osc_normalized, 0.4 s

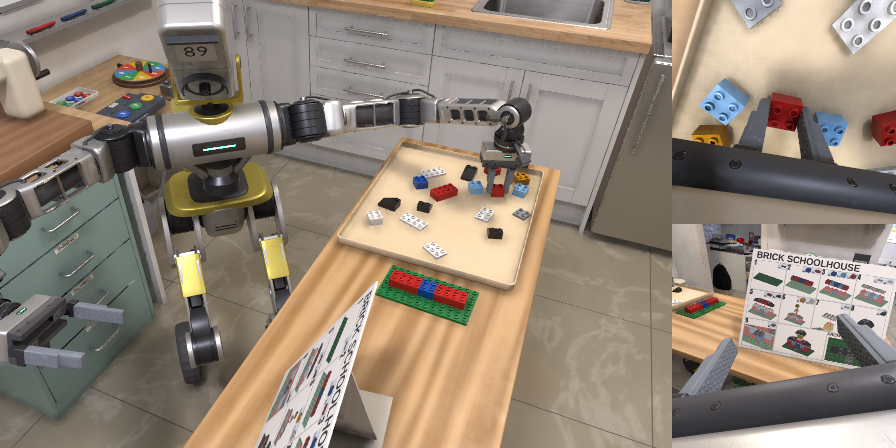R 640 -246 213, 40 91 -7, 87 -36 33, 110. L 243 668 24, 0 0 -100, -35 -94 0, 31. Base. Camera 1235 -91 818, -75 25 -61, 31 95 1

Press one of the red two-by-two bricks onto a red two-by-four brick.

[0.000, 0.000, 0.000, 0.000, 0.000, 0.000, -1.00, 0.063, -0.097, 0.181, -0.001, -0.001, 0.069, 1.00, 0.000, 0.000, 0.000]
